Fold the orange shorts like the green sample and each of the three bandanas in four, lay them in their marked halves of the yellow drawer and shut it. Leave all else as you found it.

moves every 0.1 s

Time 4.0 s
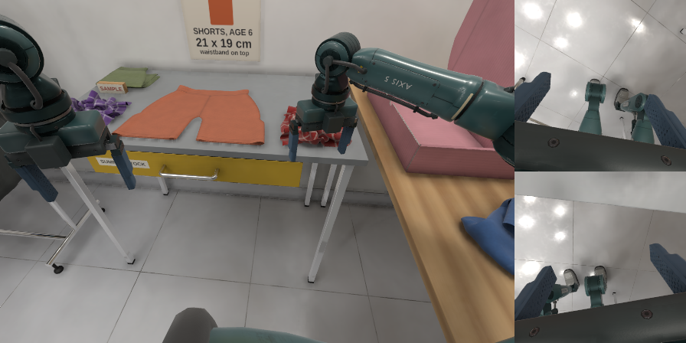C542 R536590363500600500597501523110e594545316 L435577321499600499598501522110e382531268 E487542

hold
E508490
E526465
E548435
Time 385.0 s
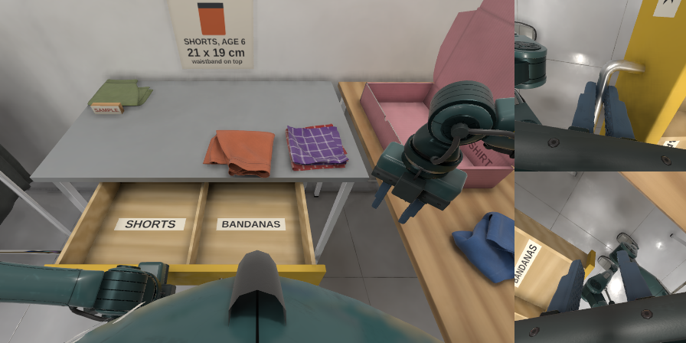C548 R563600314500600500576500435040e627539274 L450655292499597522500478597012e383568275 E500548

L504504491497501498500
L504504491
L504504492
L504504491498500499500
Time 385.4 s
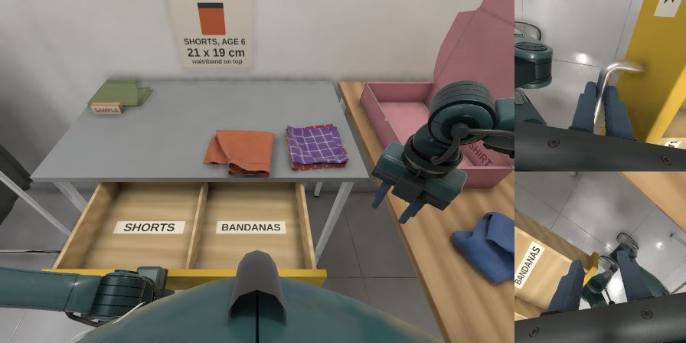C548 R563600314500600500576500435040e627539274 L450655289499598521500479598012e383568274 E500548

L504504491e502501503
L504504491
L500500502500500500500
hold
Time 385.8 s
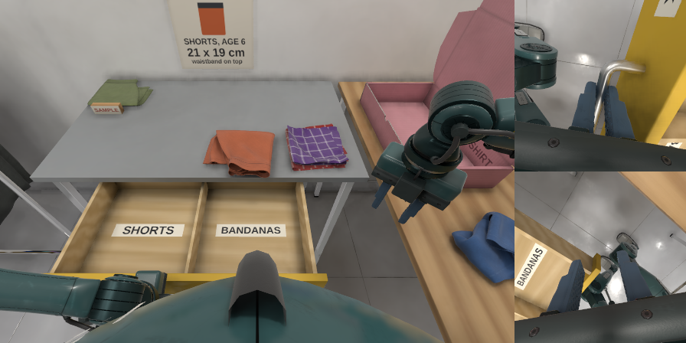C548 R563600314500600500576500435040e627539274 L450655287499598520500480598012e383568274 E500548

hold
hold
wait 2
E503498
E518493
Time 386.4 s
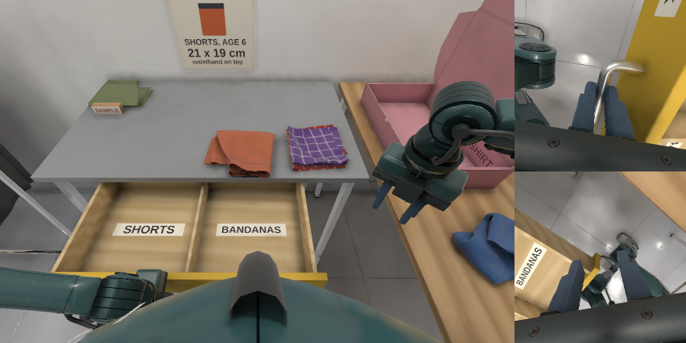C548 R563600313500600500576500435040e627539274 L450655288499598520500480598012e383568275 E500548

E545485
E578475
E609465
E634457
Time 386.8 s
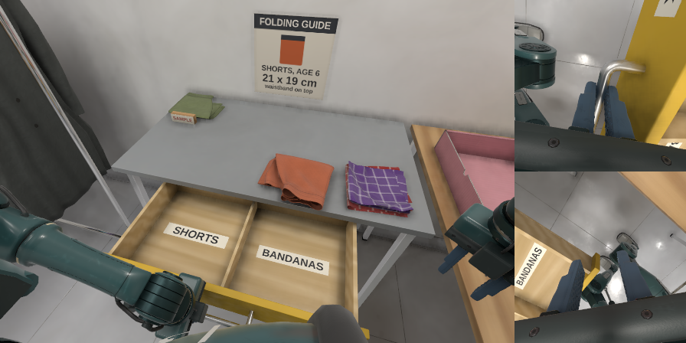C542 R587602287500600500550500413040e634541229 L472657301506598519533480592012e404570310 E520542

E651451
E658449
E654450
E641454
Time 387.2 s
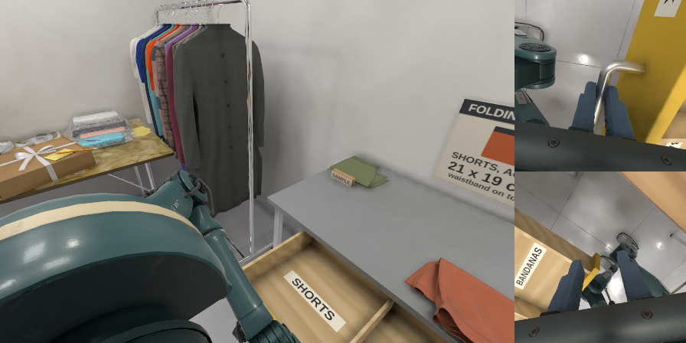C529 R604607221499600500486500401040e605545146 L521662302516598512583480553012e474574352 E557529

E619461
E589471
E555482
hold
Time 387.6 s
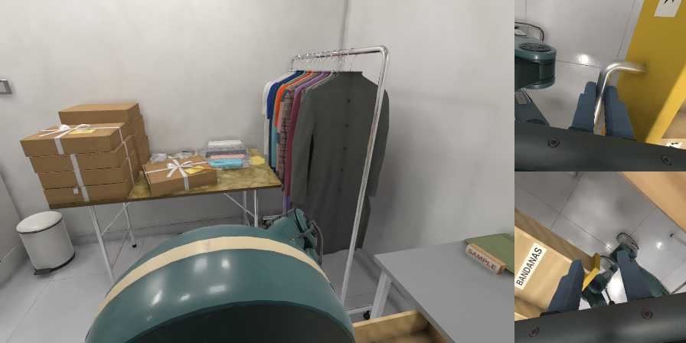C522 R594609184499600500451500413040e568548114 L547665290519598505596480519012e521577353 E579522

hold
hold
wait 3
E499500
E487504
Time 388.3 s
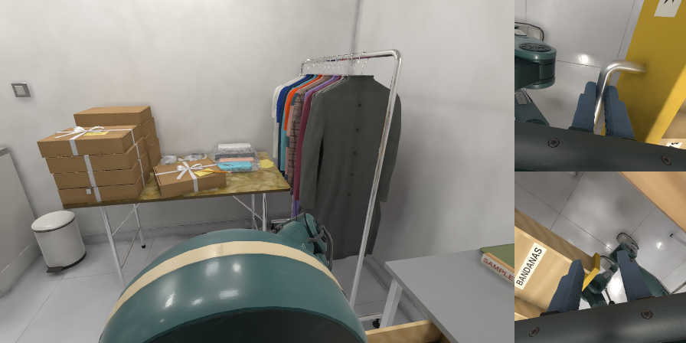C522 R593610182500600500450500414040e566548113 L548665289519598504596480517012e523577352 E580522

E463512
E432522
E400533
E373541
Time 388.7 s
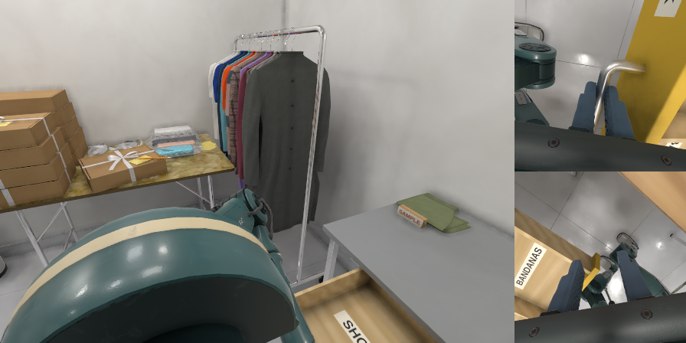C527 R603607211499600500477500403040e597546137 L528663300517598510587480545012e486575354 E563528

E353548
E343551
E344551
E354547
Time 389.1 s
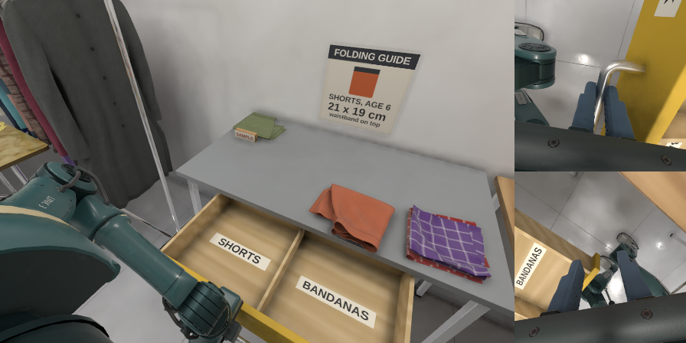C540 R592603278499600500541500409040e633541215 L479658303508598518542480589012e413570319 E525540

E374541
E401532
E435521
hold
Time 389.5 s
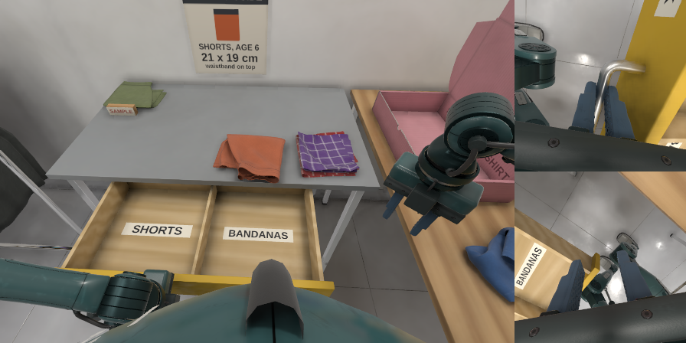C547 R565600312500600500574500433040e628539271 L452656289500598520503480598012e384568277 E502547

hold
hold
hold
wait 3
L500500506501500500500
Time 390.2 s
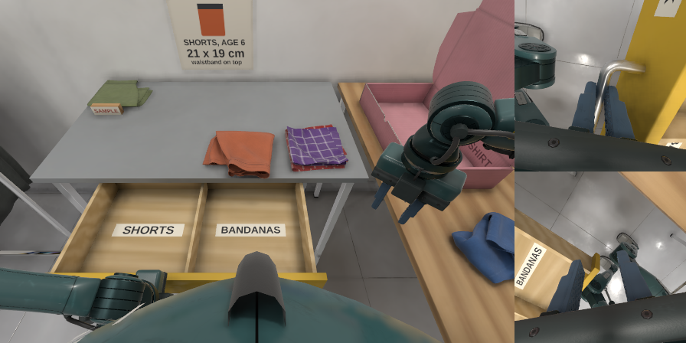C548 R563600314500600500576500435040e627539275 L450655288499598520500480598012e383568274 E500548

L500500511502500500500
L500500519503500500500
L501501525505500500500
L501501531506500500500
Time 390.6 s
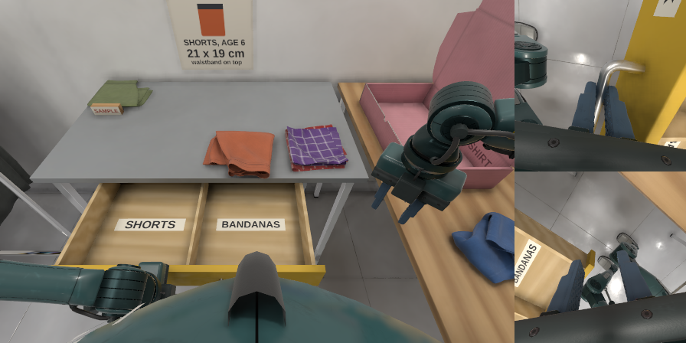C548 R563600314500600500576500435040e627539275 L450655294499597523500477597012e384567276 E500548

L501501534506500499500
L501501536506500499500
L501501535506500500500
L501501535506500500500
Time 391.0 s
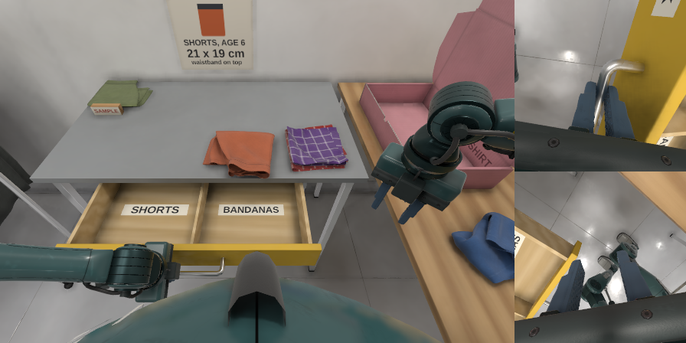C548 R563600314500600500576500435040e627539275 L450656307499595530500470595012e385567278 E500548

L501501536506500499500
L501501536506500499500
L501501535505500500500
L501500534505500500500
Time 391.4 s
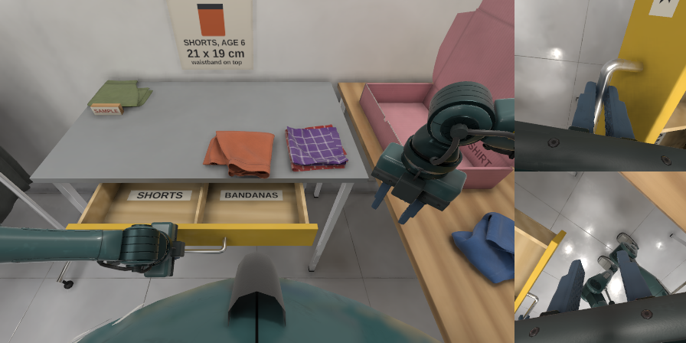C548 R563600314500600500576500435040e627539275 L450656321499593536500464593012e388567281 E500548

L501500535505500500500
L501500535506500500500
L500500535506500499500
L500499534505500499500
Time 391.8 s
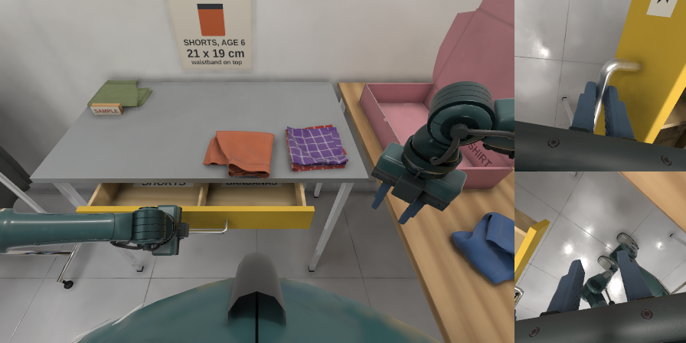C548 R563600314500600500576500435040e627539275 L450656335500590543500457590012e391568285 E500548

L500499535505500500500
L500499533505500500500
L500498530505500500500
L500498525504500500500
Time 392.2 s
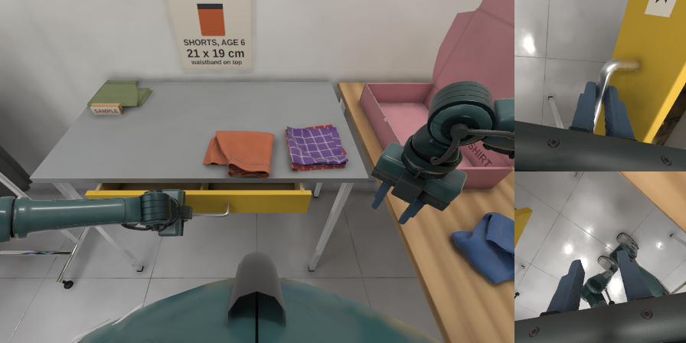C548 R563600314500600500576500435040e627539275 L450656348500588548500452588012e395568288 E500548

L500498519503500500500
L500497511
L500497505502500500500
hold
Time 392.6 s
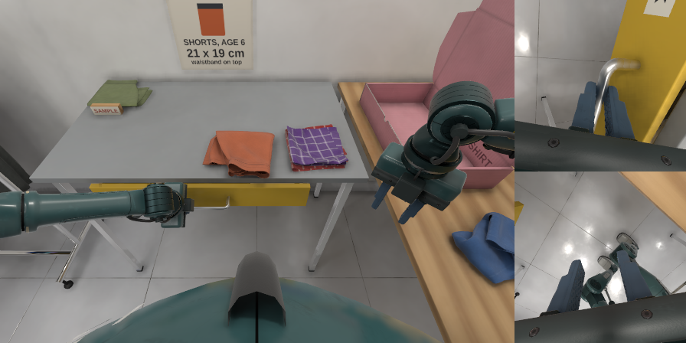C548 R563600314500600499576500435040e627539274 L450656353500587550500450587012e396569290 E500548

hold
hold
L500497502
L500497504
L500497506
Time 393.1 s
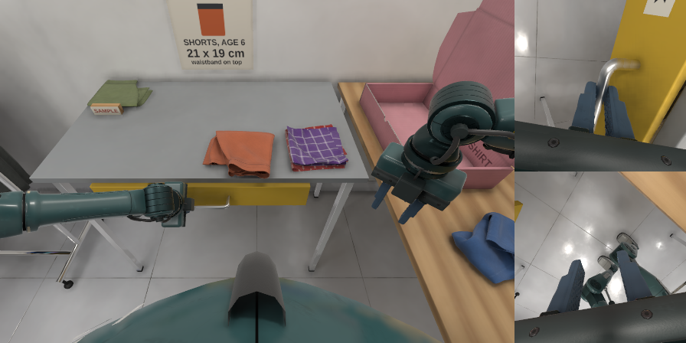C548 R563600314500600500576500435040e627539274 L451656354500586550500450586012e397569290 E500548

L499497507
L499497508
L499497507
L499497507501499500500
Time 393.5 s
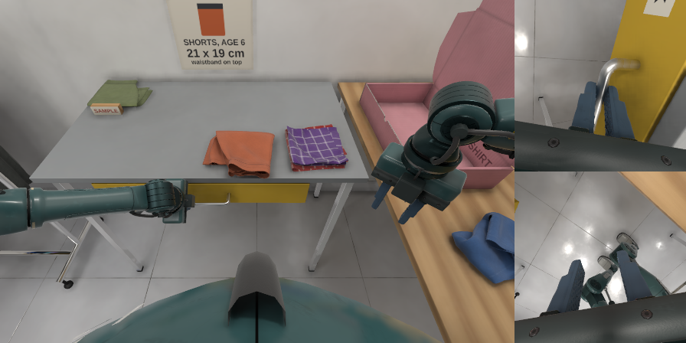C548 R563600314500600500576500435040e627539274 L450656356500587550500450587012e398569291 E500548

L499497507
L499497507
L499497506
L500498500500500500500
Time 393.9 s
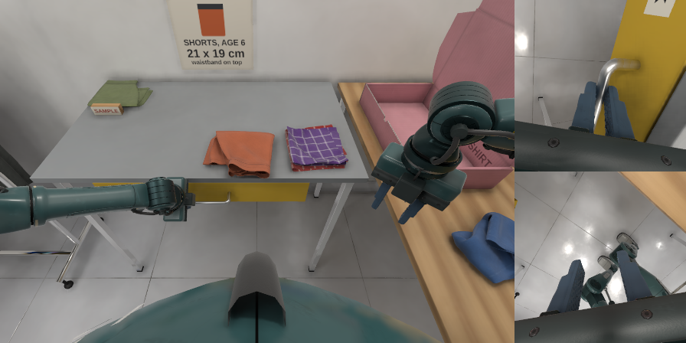C548 R563600314500600500576500435040e627539275 L451656357500587550500450587012e399569292 E500548

hold
hold
hold
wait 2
L499498500501499500516
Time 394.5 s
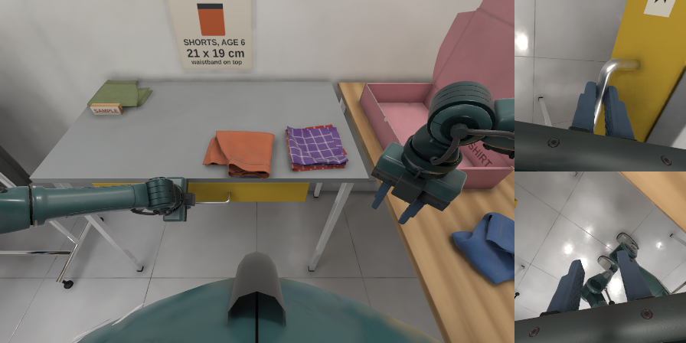C548 R563600314500600500576500435040e627539274 L451656357500587550500450587012e398569291 E500548

hold
hold
hold
hold
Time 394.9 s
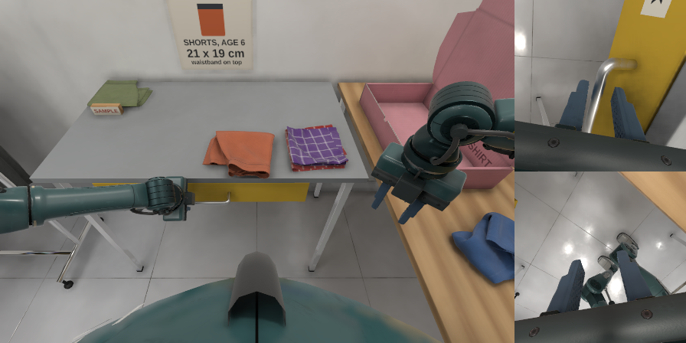C548 R563600314500600500576500435040e627539274 L450655358500586551499449586028e398569291 E500548

hold
hold
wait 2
R499499500500502500500 L500496497
R497499501500505500500 L500490494
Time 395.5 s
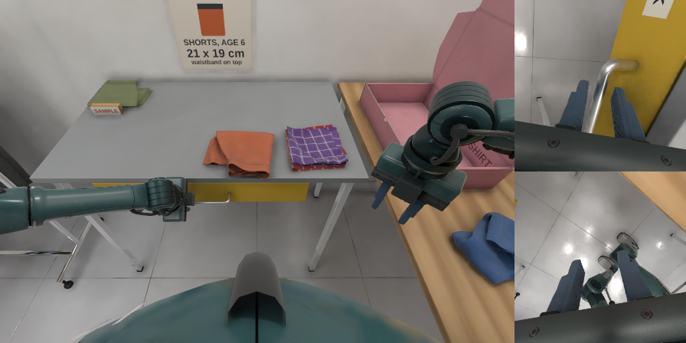C548 R563600314500600500576500435040e627539275 L450655357500586550499450586028e398569291 E500548

R494499501500507500500 L500483491500501500500
R493499501500509500500 L501479488
R493500502500511500500 L501476485498501500500
R492500502501512500500 L501475483496500500500
